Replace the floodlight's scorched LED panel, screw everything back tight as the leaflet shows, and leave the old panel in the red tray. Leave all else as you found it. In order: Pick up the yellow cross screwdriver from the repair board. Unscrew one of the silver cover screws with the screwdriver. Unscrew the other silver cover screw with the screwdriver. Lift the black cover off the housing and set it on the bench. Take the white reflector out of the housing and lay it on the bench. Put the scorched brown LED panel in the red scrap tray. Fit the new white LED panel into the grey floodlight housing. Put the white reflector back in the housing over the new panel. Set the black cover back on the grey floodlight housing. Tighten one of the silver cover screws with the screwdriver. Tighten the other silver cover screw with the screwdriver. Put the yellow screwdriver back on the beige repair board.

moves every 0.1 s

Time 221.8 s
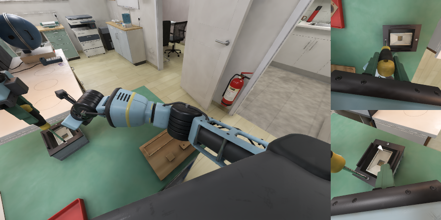C547 R396595322423563509512500599000e514567303 L395566306500600500441500581033e372510233 E482547

L500500500
L500500500500499500500
hold
hold
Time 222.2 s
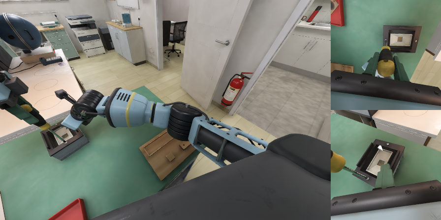C547 R396595322423563509512500599000e514567303 L395566306500600500439500579033e372510233 E482547

L501504500500501500500
L501507500500506500500
L501505499500527500500
L501505499500548499500e497506499
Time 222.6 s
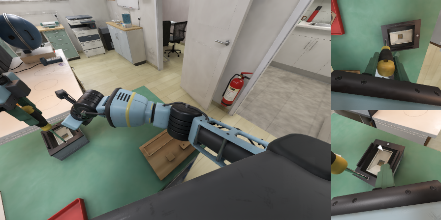C547 R396595322423563509512500599000e514567304 L395567306499600500463499593033e371511233 E482547

L500504498500557499500e497506499
L500504498500559499500e496508499
L499504498500560499500e496509500
L499504499500560499500e496509499
